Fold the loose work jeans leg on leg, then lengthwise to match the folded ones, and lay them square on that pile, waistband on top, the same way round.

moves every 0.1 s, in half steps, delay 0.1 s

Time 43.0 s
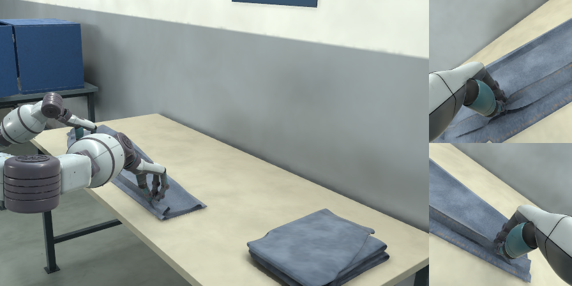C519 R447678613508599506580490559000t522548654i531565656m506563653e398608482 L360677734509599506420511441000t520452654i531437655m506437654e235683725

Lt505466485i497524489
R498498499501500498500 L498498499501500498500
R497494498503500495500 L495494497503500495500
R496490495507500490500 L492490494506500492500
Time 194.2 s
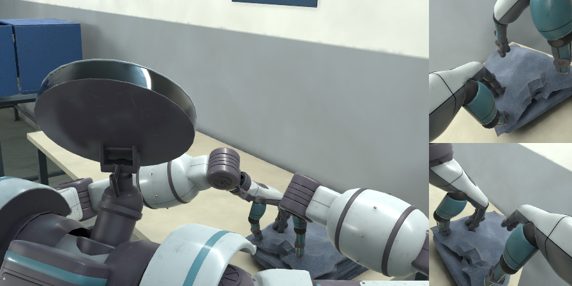C519 R560652512513595527543469585119t522487652i530630654m506630654e618614387 L538661532512599507414514450047t521476653i529408655m506408654e402648543

R502524501 Lt501501501
R503524499
R503522499
R502520497
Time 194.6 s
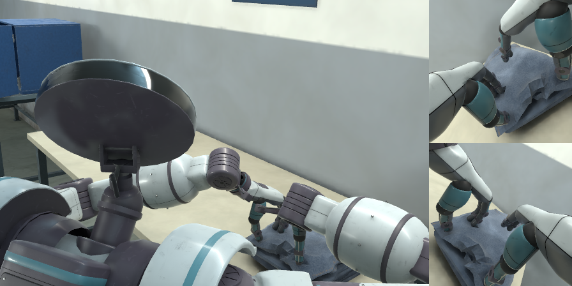C519 R560657512514595528543469585119t522487652i530630654m506630654e618616387 L538661533512599507415514450048t522476654i530408654m506408654e402648543

R504516498 Li500500501
R504510498
R505506496t499499500
R504504493 Lt500500499
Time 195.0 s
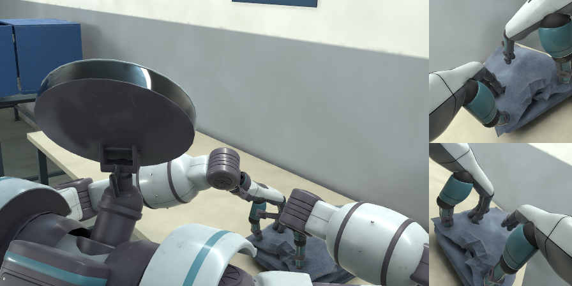C519 R560660512514595528543469585119t522487652i530630654m506630654e618618386 L538661533512599507415514450048t522476654i530408655m506408654e402648543

R507502493
R508502491
R509502489
R508502491 Li499500500
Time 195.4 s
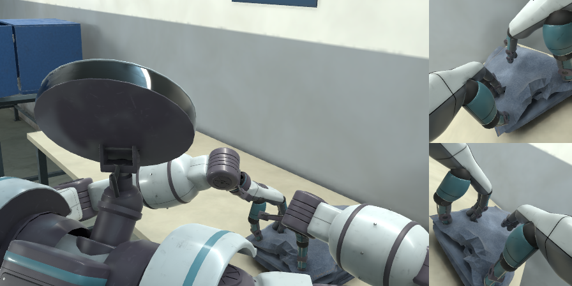C519 R562660510514595528543469585119t522486652i530630654m506630654e618618383 L538661533512599507415514450048t521476653i530408655m506408654e402648543

R507502493
R506502494
R506502494
R508502496
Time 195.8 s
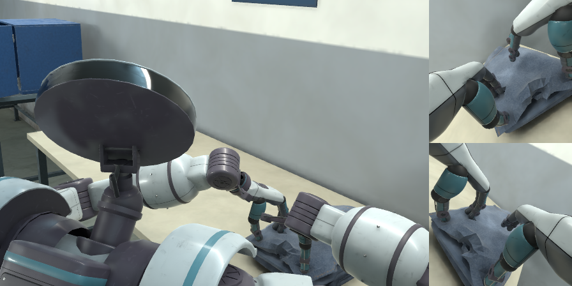C519 R563660509514595528543469585119t522486652i530630654m506630654e618618380 L538661532512599507414514450048t521476653i529408655m506408654e402648543

R506502494 Li501500500
R505502496
R504502498
R504500498e500492493 Lt500499501
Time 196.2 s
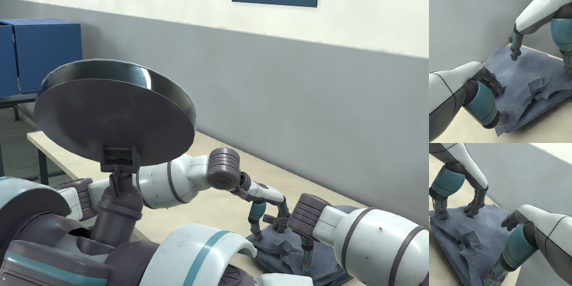C519 R564661508514595528543469585119t522486652i530630654m506630654e618618378 L538661532512599507414514450047t521476653i530408655m506408654e402648543

hold
Rt499500499
hold
Rt499500500
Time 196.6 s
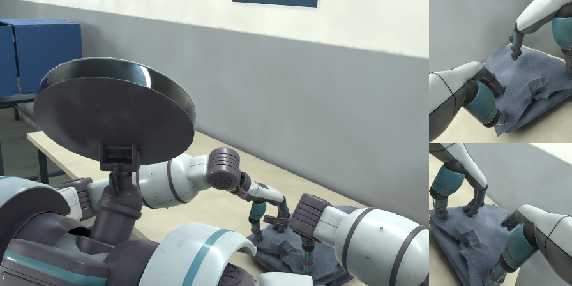C519 R564661507514595528543469585119t521486652i530630654m506630654e618617377 L538661532512599507415514450047t521475654i530408655m506408654e402648542

Rt499500500
hold
Lt500500499i500500499
Rt500501500
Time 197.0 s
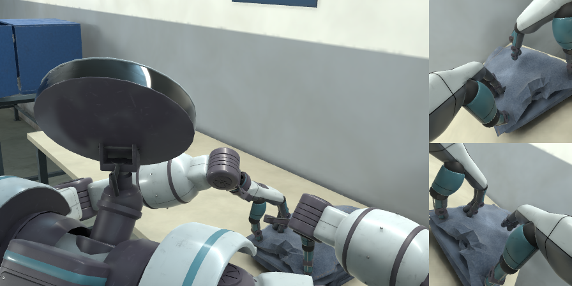C519 R564661507514595528543469585119t520486651i530630654m506630654e618617377 L538661532512599507415514450047t521475654i530408655m506408654e402648542

Rt501502500 Lt500501499
hold
Rt501502500
Rt501504501 Lt501499500i500499500
Lt501494500i500501500m500501500
Rt501503501 Lt501490499i500504500m500503500
Lt501489499i500506500
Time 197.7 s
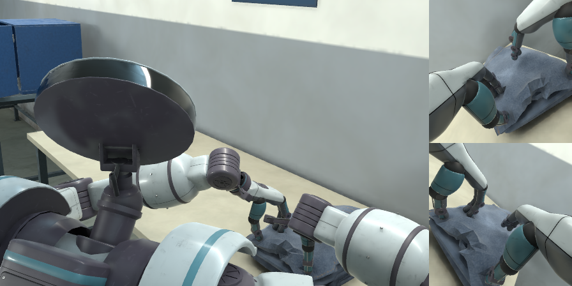C519 R564661507514595528543469585119t522490652i530630654m506630654e618617377 L538661532512599507415514450044t522473653i530408654m506409654e402648542

Lt500494499m500503500
Lt500498500i500503500m500502500
Lm500502500
Lt500501501
Lt500501500
Lt500501500i500501500m500501500
Lt500501500
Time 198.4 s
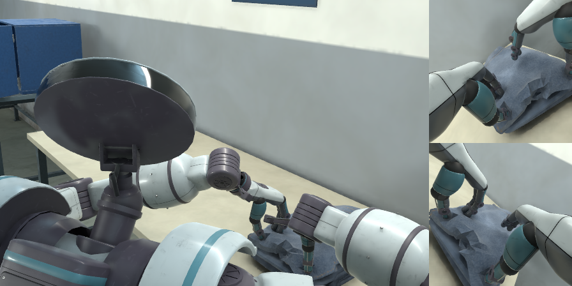C519 R564661507514595528543469585118t522491652i530630654m506630654e618617377 L538661533512599507415514450035t522468652i530412654m506414654e402648542

hold
Lt500501500i500501500
hold
Lt500501500
hold
hold
hold
hold
hold
hold
hold
hold
Rt499500500
hold
hold
Rt500501500
hold
hold
hold
hold
hold
hold
Rt501500500
hold
hold
hold
hold
hold
hold
hold
hold
hold
Rt500501500
hold
hold
hold
hold
hold
hold
hold
hold
hold
hold
hold
hold
hold
Rt499500500
hold
hold
hold
hold
hold
Rt501500500
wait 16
Rt499500500
hold
hold
Rt500501500
hold
hold
hold
hold
hold
hold
hold
hold
Rt501500500
hold
hold
hold
hold
hold
hold
hold
hold
hold
Rt500501500
hold
hold
R500502500
L500502500
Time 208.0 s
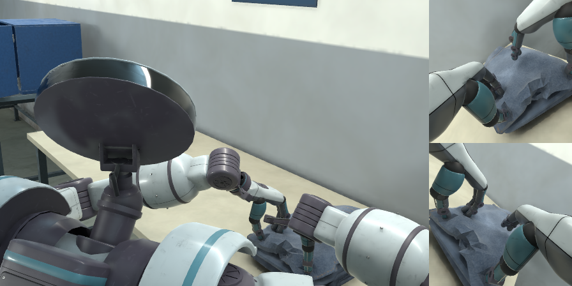C519 R564661507514595528543469585119t522491651i530630654m506630654e618617377 L538661533512599507415514450037t522470653i530412654m506414654e402648542

hold
Re499490502 Le498494496
Re499484502 L500502500e496490495
R500502500500500500500e497482501 Le493488493
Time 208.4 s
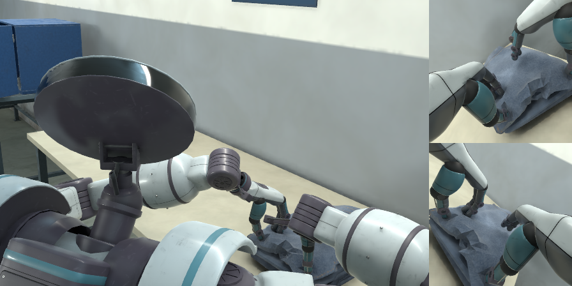C519 R564661507514595528543469585119t522491651i530630654m506630654e617616377 L538661533512599507415514450037t522470653i530412654m506414654e402648542

R500504500e497484501 Le494488491
Re497482501 L500502500e492484490
Re497480501 Le492484490
Re497478501 Le491482489
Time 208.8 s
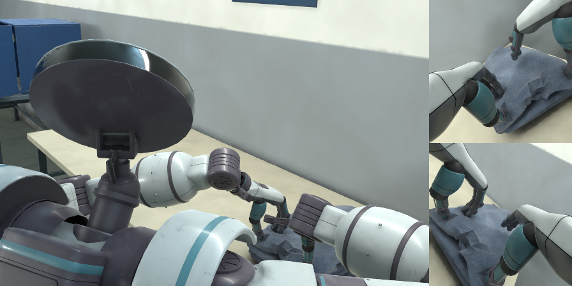C519 R564661507514595528543469585119t522491651i530630654m506630654e617612377 L538662532512599507415514450037t522470653i530412654m506414654e400645541

R500502500e497474501 Le491480489
Rt499501500e497474501 Le492478487
Re497474501 Le492478487
R502502501e497474501 Le492476487
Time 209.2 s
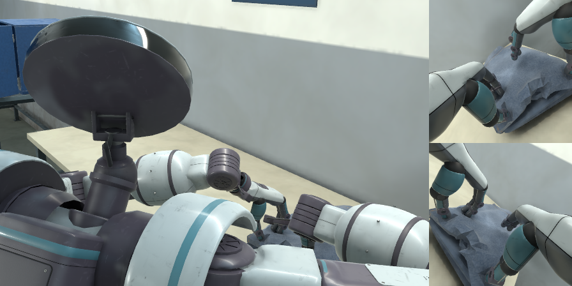C519 R564661507514595528543469585118t522491651i530630654m506630654e616607377 L538662532512599507415514450037t522470653i530412654m506414654e398640538

Re496472502 L500504500e492478487
Re496472502 Le492476487
Re496472502 Le492476487
Re496472502 L498502499e492476487
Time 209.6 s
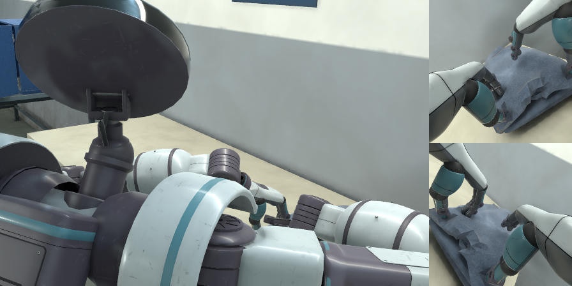C519 R564661507514595528543469585118t522491651i530630654m506630654e616601378 L538662533512599507415514450037t522470653i530412654m506414654e397635536

Rt500500501e496474502 Le492476487
Re495474504 Le494474487
Rt501501500e495472504 Li500501500e494472487
Re495470504 Le494472487
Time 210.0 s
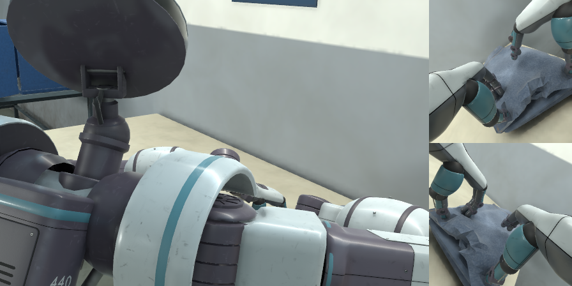C519 R564661507514595528543469585119t522491652i530630654m506630654e615596378 L538662533512599507415514450037t522470653i530411655m506414654e395630533

R500500500e495472504 Lt500501501e495472485
Re494470506 Le494470484
Re494468506 L500500500e494466484
Re493466507 Le497466483
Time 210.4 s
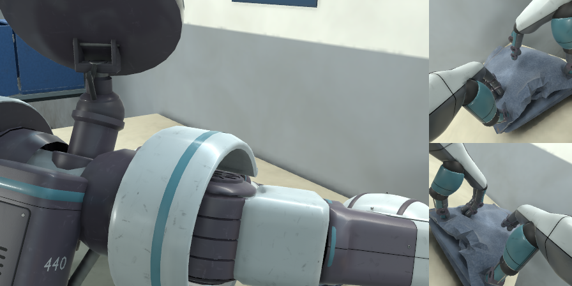C519 R564661507514595528543469585118t522491651i530630654m506630654e614589379 L538662532512599507415514450038t522470653i530411655m506414654e394624531

R500500500e494472506 Le497472486
R499498502e495480504 L500500500e498478489
Re496486502 Lt500499500e498484492
L500496500
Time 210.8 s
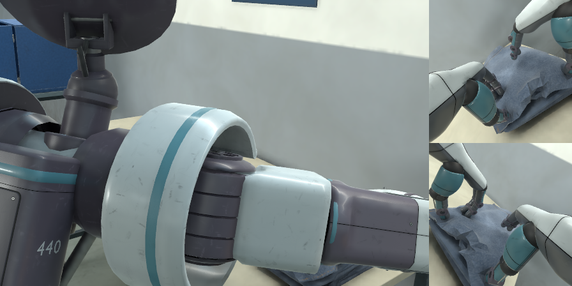C519 R564661507514595528543469585119t522491651i530630654m506630654e613583380 L538662533512599507415514450038t522470653i530411655m506414654e393618528

R502498501e497490501 Le499490494
hold
hold
hold
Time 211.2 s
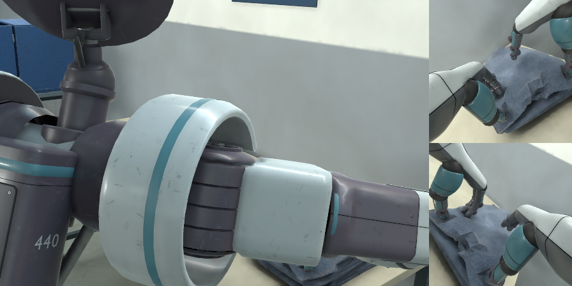C519 R565661507514595528543469585118t522491651i530630654m506630654e612581381 L538661533512599507415514450037t522470653i530411655m506414654e393615527

Rt499500500
Li500502500
R500498500
hold
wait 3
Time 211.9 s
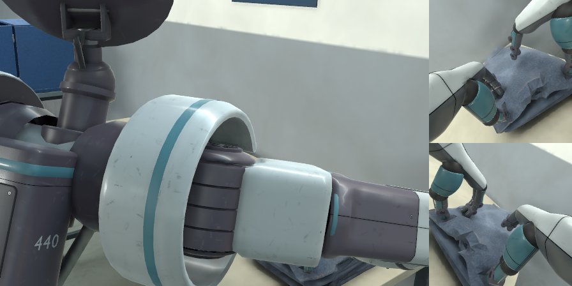C519 R564661507514595528543469585118t522491651i530630654m506630654e612581381 L538661533512599507415514450037t522470653i530411655m506414654e393615527

hold
hold
hold
hold
hold
hold
hold
hold
Rt500500501
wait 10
